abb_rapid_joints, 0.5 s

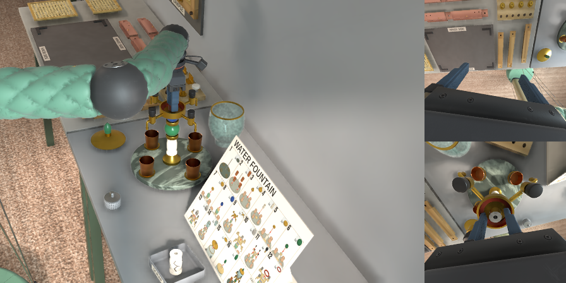R joints 102 20 -106 100 -81 76 -113, 733 79 236, 0 0 -100, 19 -98 0, 38. L joints -30 87 58 115 100 -116 25, 518 636 477, 0 0 -100, 0 -100 0, 110. Torso joints 720. Base. Camera 631 -1426 1185, 12 80 -58, 99 -11 5
T_ROB_R: MoveAbsJ [101.8,19.9,-106.5,100.0,-81.3,75.8,-113.4], vmax, fine, tool0;
T_ROB_R: g_MoveTo 37.7;
T_ROB_L: MoveAbsJ [-29.7,87.2,57.9,114.6,99.7,-116.3,24.8], vmax, fine, tool0;
T_ROB_L: g_MoveTo 110.0;
Set_torso [719.5];
Set_base [0.0,0.0,0.0];

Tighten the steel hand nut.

T_ROB_R: MoveAbsJ [100.5,20.3,-104.9,100.0,-82.4,77.1,-153.3], vmax, fine, tool0;
T_ROB_R: g_MoveTo 0.0;
